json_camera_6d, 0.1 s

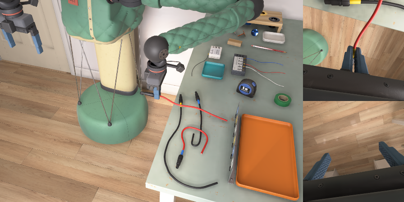R -447 -193 958, 0 73 69, 94 24 -26, 110. L 23 -24 1054, 3 73 68, -29 66 -70, 6. Camera 761, -1 -73 -69
{"right": {"position": [-0.447, -0.193, 0.958], "rotation": [0.349, -0.646, 0.679, 0.937, 0.237, -0.256], "gripper": 0.110}, "left": {"position": [0.023, -0.024, 1.054], "rotation": [0.958, 0.175, -0.229, -0.287, 0.659, -0.695], "gripper": 0.006}}

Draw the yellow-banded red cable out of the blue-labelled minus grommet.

{"right": {"position": [-0.447, -0.193, 0.958], "rotation": [0.349, -0.646, 0.679, 0.937, 0.236, -0.257], "gripper": 0.110}, "left": {"position": [0.031, -0.060, 1.039], "rotation": [0.957, 0.095, -0.273, -0.265, 0.667, -0.696], "gripper": 0.000}}
